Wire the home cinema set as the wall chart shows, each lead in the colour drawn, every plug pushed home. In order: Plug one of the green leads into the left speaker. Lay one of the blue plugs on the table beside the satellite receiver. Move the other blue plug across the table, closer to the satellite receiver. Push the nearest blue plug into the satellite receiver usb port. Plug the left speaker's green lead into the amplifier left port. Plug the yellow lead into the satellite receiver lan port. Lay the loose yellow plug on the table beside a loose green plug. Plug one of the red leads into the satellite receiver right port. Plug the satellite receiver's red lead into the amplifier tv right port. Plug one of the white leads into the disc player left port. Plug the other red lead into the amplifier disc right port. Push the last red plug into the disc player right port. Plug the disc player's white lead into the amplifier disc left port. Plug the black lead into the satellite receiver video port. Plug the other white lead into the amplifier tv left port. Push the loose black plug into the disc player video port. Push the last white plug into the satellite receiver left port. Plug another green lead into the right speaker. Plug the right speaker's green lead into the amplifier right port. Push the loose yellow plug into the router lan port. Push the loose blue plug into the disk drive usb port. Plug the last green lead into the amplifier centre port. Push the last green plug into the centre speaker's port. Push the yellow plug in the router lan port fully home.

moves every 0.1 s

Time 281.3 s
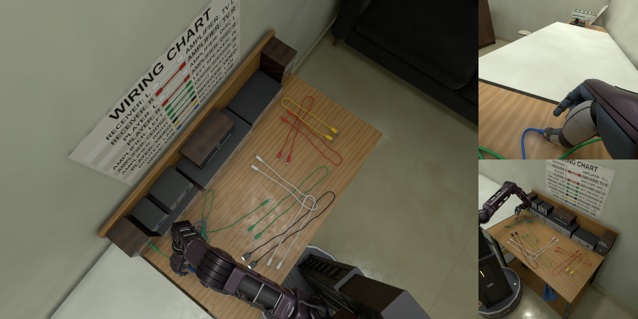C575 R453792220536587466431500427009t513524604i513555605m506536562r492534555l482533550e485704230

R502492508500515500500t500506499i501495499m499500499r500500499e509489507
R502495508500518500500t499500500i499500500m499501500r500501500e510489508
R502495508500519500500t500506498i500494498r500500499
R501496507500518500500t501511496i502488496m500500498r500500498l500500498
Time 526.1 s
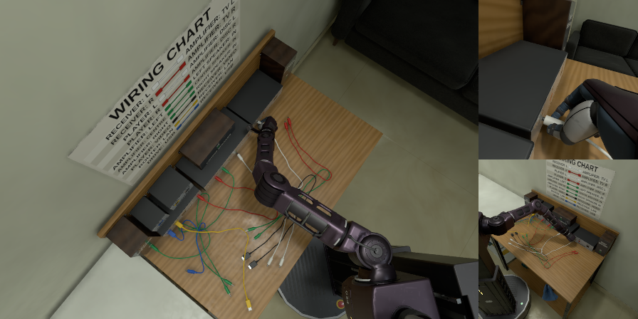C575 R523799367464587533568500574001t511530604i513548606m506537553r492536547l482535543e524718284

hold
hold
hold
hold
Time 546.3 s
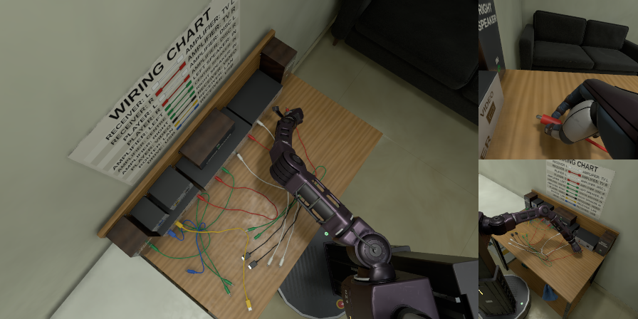C575 R554799380479586546591500542002t514528605i513549606m505537555r492534549l482533544e537718299

hold
hold
hold
R496492496500497500500
R492486492500493500500
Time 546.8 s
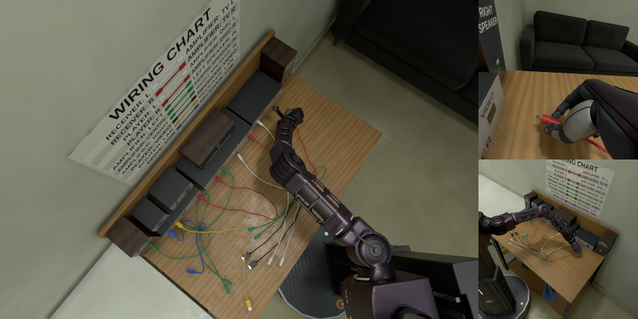C575 R553798380479587545590500543002t514528605i513550606m505537554r492535549l482534544e536717298

R487486488500488500500
R484490485500484500500
R483495484500483500500
R482501485500482500500
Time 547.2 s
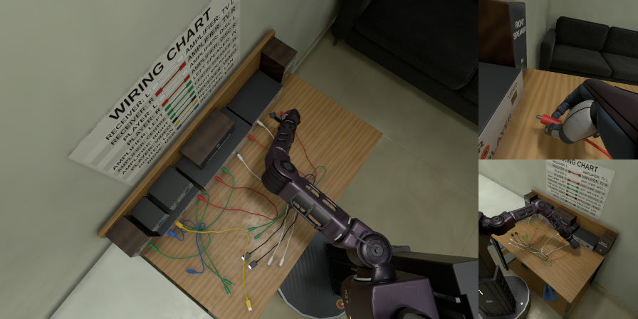C575 R546794374469587540579500562002t514528605i513550606m505537554r492535549l482534544e529714291

R480507488500482500500
R478511493500484500500
R478510501500490500500
R481506508
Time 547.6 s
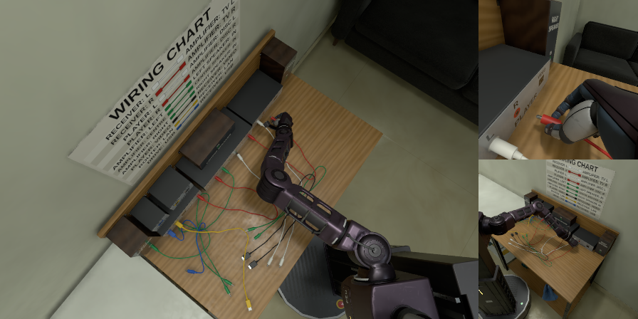C575 R537798371462587532563499578002t514528605i513550606m505537554r492535549l482534544e526720287

R490502507
R497500502500500501500
Rt501508498r500501500
hold
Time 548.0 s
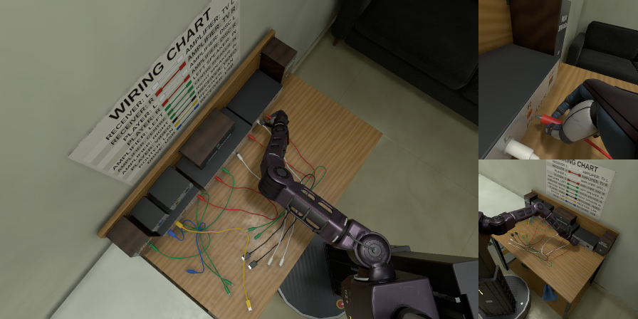C575 R534798373461587531563500578002t514528605i513550606m505537554r492535548l482534544e527720289

hold
hold
R498500501t501509497i501490496r500500499
R496500503501499501500m500501499l500501499
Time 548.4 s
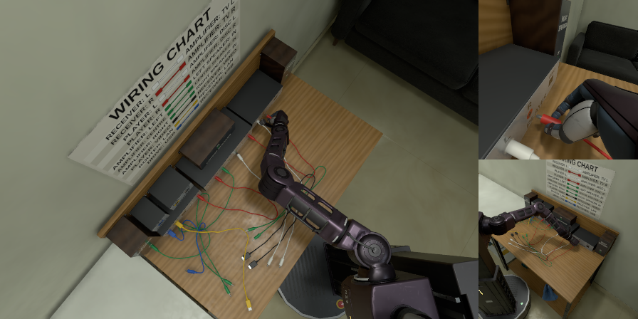C575 R533799374461587531563500578002t514528605i513549605m505537554r492536548l482534544e527720289

R496500503
R497499502t501510497
R497499501500501500500
R496499501500503500500
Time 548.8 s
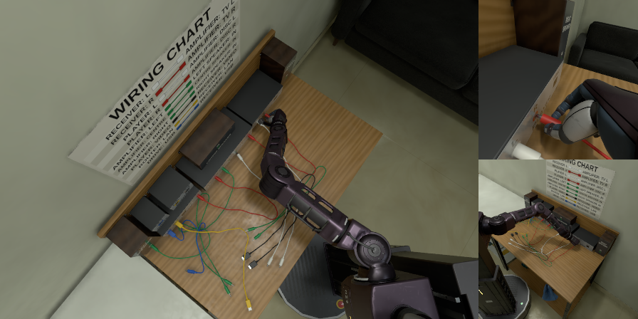C575 R532799375460586532563500578003t515528605i513549605m505538553r492536548l482535543e528720290

R496499501500504500500
R496499501500503500500t502511497i502490497r499501499
R496499501500502500500t503513496i502488496
Rt503515495i502486495
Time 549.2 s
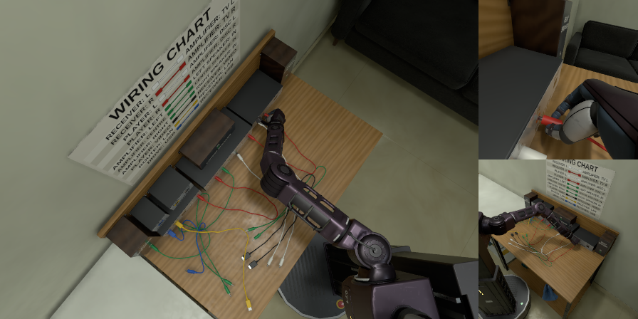C575 R531798376462586534566500575002t513528605i513549605m505538553r491536547l482535543e529719291

Rt504516495i503484494m500500499
Rt504518494i503482493
Rt505520492i504480491
R496500500t505520492
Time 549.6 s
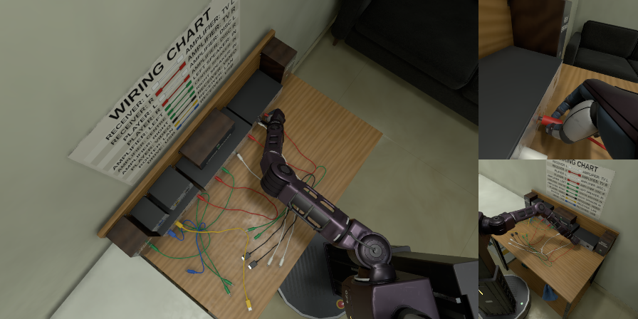C575 R531798376462586534566500575002t513529605i513549605m505538553r491536547l482535543e529719291

R494500500t505521492
R494500501
hold
hold
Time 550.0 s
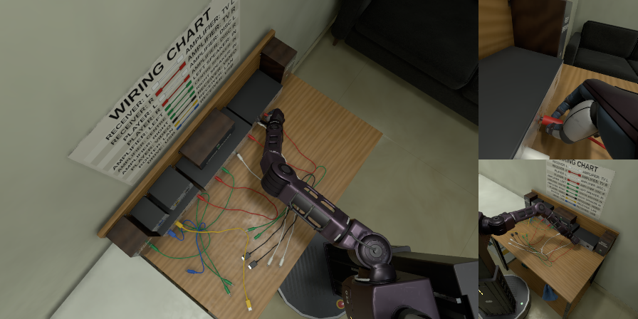C575 R530798376463586534567500575001t512529604i513549605m505538553r491536547l482535543e529719291

hold
R493501500t507525489i505475487
R491501500t507527488i506474486
Ri506473486
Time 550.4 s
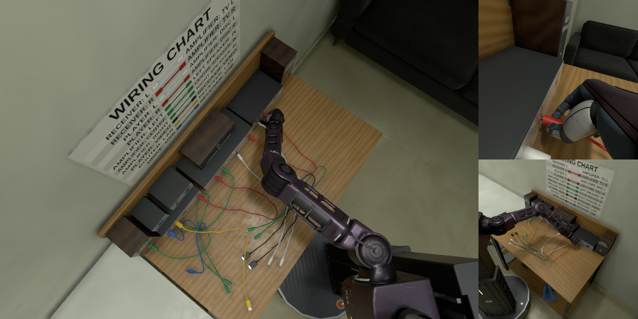C575 R530799376463587534567499574001t512530604i513549605m505538553r491536547l482535543e529719291

hold
hold
R491500501t508529485i507471483
R489500502t508530484i507470482
hold
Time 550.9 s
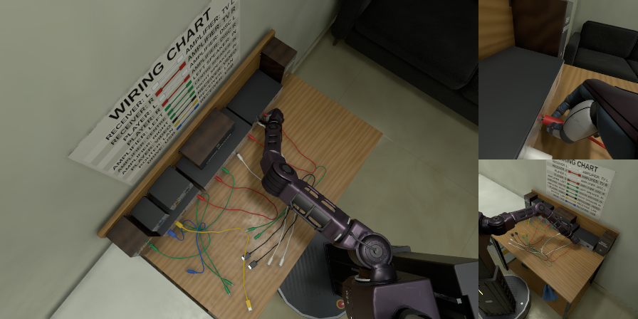C575 R529798376463586534567500574001t513531604i513550605m505538553r491536547l482535543e530719292

Rt508529485i507470483
hold
hold
R496500500500498501500t504515494i503483493
